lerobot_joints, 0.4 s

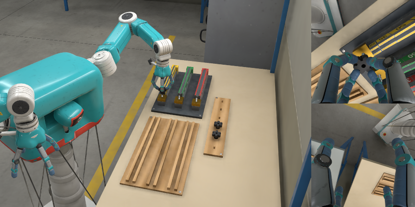R joints 115 81 -76 109 123 -105 -34, 375 -294 1145, 0 -1 -100, 0 100 -1, 126, tips 0 -73 123, 72 0 123, 0 72 123, -72 0 123. L joints 97 133 -95 137 -76 85 147, 224 484 967, 0 0 -100, -60 80 0, 22, tips 0 17 122, 22 0 122, 0 -18 122, -22 0 122. Torso joints 385. Base. Camera 1140 -657 1871, -53 63 -56, 77 64 0
{"right_j1.pos": 114.7, "right_j2.pos": 81.2, "right_j3.pos": -75.8, "right_j4.pos": 108.5, "right_j5.pos": 122.8, "right_j6.pos": -104.6, "right_j7.pos": -33.8, "right_grip.pos": 100, "right_thumb_x.pos": 0.0, "right_thumb_y.pos": -72.6, "right_thumb_z.pos": 123.2, "right_index_x.pos": 72.4, "right_index_y.pos": 0.0, "right_index_z.pos": 123.3, "right_middle_x.pos": 0.0, "right_middle_y.pos": 72.4, "right_middle_z.pos": 123.3, "right_ring_x.pos": -72.4, "right_ring_y.pos": 0.0, "right_ring_z.pos": 123.3, "left_j1.pos": 97.5, "left_j2.pos": 133.3, "left_j3.pos": -94.7, "left_j4.pos": 136.6, "left_j5.pos": -75.5, "left_j6.pos": 85.1, "left_j7.pos": 147.4, "left_grip.pos": 17, "left_thumb_x.pos": 0.0, "left_thumb_y.pos": 17.3, "left_thumb_z.pos": 121.8, "left_index_x.pos": 22.1, "left_index_y.pos": 0.0, "left_index_z.pos": 122.2, "left_middle_x.pos": 0.0, "left_middle_y.pos": -18.1, "left_middle_z.pos": 122.2, "left_ring_x.pos": -21.9, "left_ring_y.pos": 0.0, "left_ring_z.pos": 121.8, "t1.pos": 384.7, "forward.pos": 0.0, "left.pos": 0.0, "turn_left.pos": 0.0}

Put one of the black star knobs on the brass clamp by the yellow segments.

{"right_j1.pos": 114.7, "right_j2.pos": 81.2, "right_j3.pos": -75.8, "right_j4.pos": 108.5, "right_j5.pos": 122.8, "right_j6.pos": -104.6, "right_j7.pos": -33.8, "right_grip.pos": 100, "right_thumb_x.pos": 0.0, "right_thumb_y.pos": -72.5, "right_thumb_z.pos": 123.2, "right_index_x.pos": 72.3, "right_index_y.pos": 0.0, "right_index_z.pos": 123.3, "right_middle_x.pos": 0.0, "right_middle_y.pos": 72.3, "right_middle_z.pos": 123.3, "right_ring_x.pos": -72.3, "right_ring_y.pos": 0.0, "right_ring_z.pos": 123.3, "left_j1.pos": 96.4, "left_j2.pos": 133.0, "left_j3.pos": -96.0, "left_j4.pos": 136.8, "left_j5.pos": -76.8, "left_j6.pos": 83.1, "left_j7.pos": 147.3, "left_grip.pos": 6, "left_thumb_x.pos": 0.0, "left_thumb_y.pos": -0.2, "left_thumb_z.pos": 111.8, "left_index_x.pos": -6.9, "left_index_y.pos": 0.0, "left_index_z.pos": 105.7, "left_middle_x.pos": 0.0, "left_middle_y.pos": 7.4, "left_middle_z.pos": 105.6, "left_ring_x.pos": 3.6, "left_ring_y.pos": 0.0, "left_ring_z.pos": 107.3, "t1.pos": 384.8, "forward.pos": 0.0, "left.pos": 0.1, "turn_left.pos": 0.0}
